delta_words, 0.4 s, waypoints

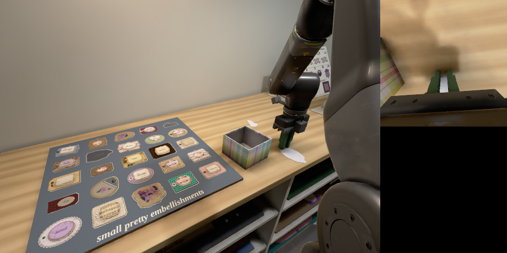R 339 391 548, 0 100 1, 91 0 42, 14. Base. Camera 403, -1 49 87, 100 1 0

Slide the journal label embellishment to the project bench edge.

R right 19 down 2 near 42 tipaway 0 close 1 B500500500
